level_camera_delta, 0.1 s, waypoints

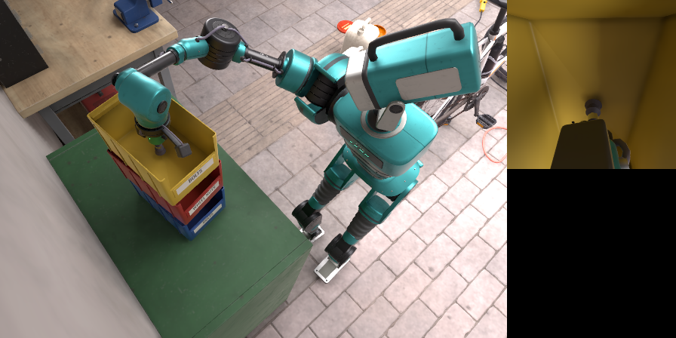R -216 698 440, -11 99 -1, 48 6 87, 40. Camera 963, 0 87 49, 100 0 0

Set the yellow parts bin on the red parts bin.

R500440509494500510500
